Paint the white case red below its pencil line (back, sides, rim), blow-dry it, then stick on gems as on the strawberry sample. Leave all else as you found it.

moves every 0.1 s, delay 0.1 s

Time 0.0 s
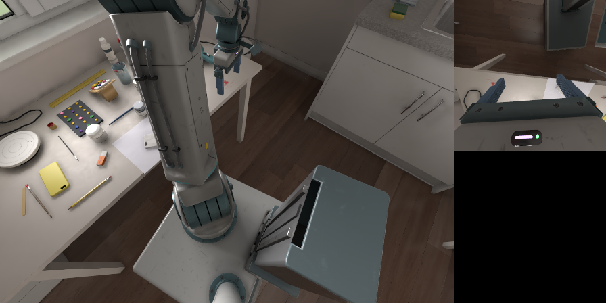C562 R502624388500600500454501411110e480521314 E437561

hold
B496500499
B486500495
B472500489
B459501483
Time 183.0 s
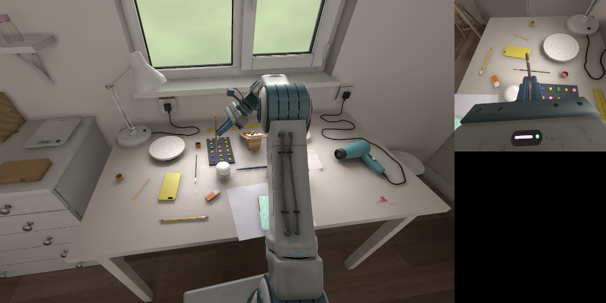C543 R488625415429568484478500598005e527554342 E489542

R469511528501522499500
R479507519501516499500
R490504509
hold
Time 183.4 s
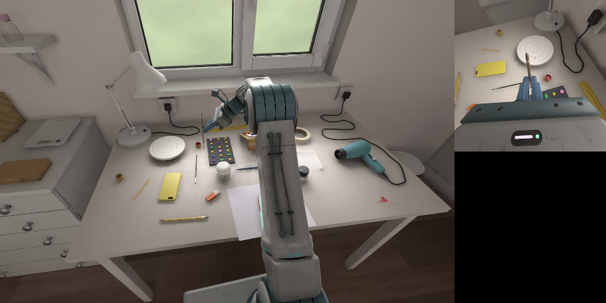C543 R474629427428569508511500599005e520554342 E489542

hold
R501500500
hold
R500500501500501500500
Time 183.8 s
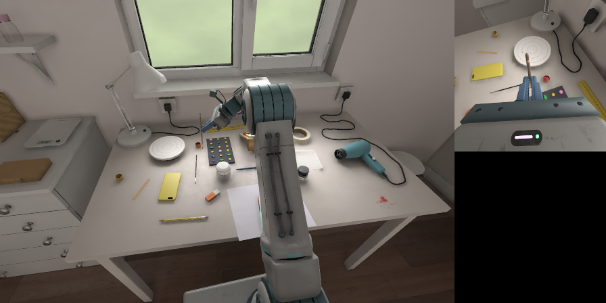C543 R474629427428569508512500599005e520554342 E489542

hold
hold
R497500505
R494500512
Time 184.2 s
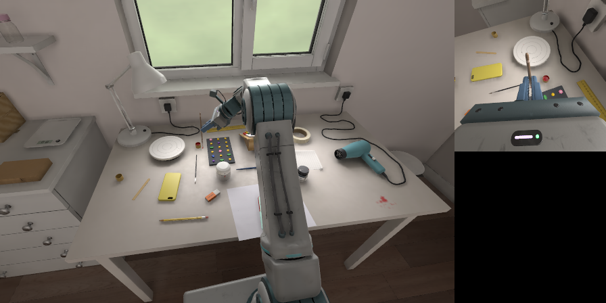C543 R474629428428569509513500599005e520554342 E489542

R489502521
R486502527
R485504529
R487506526
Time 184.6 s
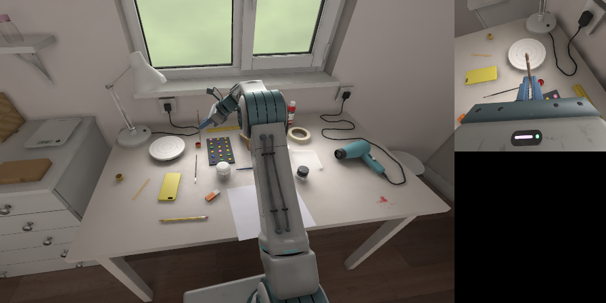C543 R469630437428569509512500599005e517564349 E489542

R491508517
R496508508
R499508502
R500508501
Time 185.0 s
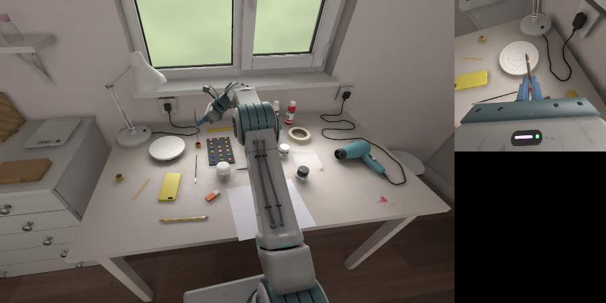C543 R466633443428569509512500599005e516570353 E489542

R500508500
R500507500
R500505500
hold
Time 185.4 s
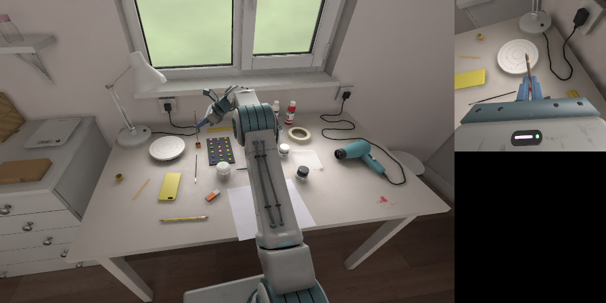C543 R466636443428569509513500599005e516572354 E489542

hold
hold
R500503499
R500507499
